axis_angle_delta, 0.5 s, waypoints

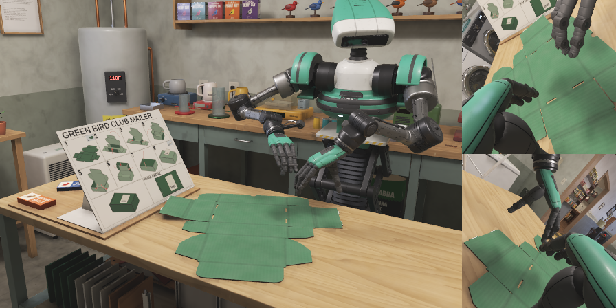R 524 -68 106, 30 27 -91, 69 60 41, 96, tips 15 -13 123, 21 105 124, 4 107 125, -13 107 121, -28 101 104. L 623 70 104, 1 1 -100, -48 87 0, 96, tips 15 12 123, 21 -106 124, 4 -106 126, -13 -107 122, -28 -104 102. Base. Camera 1692 423 522, -82 -50 -28, -52 85 0

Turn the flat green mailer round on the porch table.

right position: 0.0 0.0 0.0; thumb: 0.0 0.1 0.0; index: 0.0 0.0 0.0; middle: 0.0 0.0 0.0; ring: 0.0 0.0 0.0; little: -0.1 0.3 -0.2
left middle: 0.0 0.0 -0.1
base: 2.6 -1.0 0.6
